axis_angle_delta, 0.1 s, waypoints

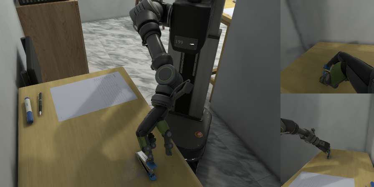R 715 79 62, 46 54 -70, 72 -69 -6, 23, tips 16 23 114, 17 75 113, 7 50 71, -12 46 63, -26 44 58. Camera 1083 180 564, -72 -30 -62, -39 92 0

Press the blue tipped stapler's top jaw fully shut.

position: 0.3 0.2 -0.5; rotation: -0.23 -0.94 -0.24 0.9; gripper: 2.4; thumb: 0.0 0.0 0.0; index: -0.1 0.1 0.0; middle: 0.0 0.0 0.0; ring: 0.0 0.0 0.0; little: 0.0 0.0 0.0
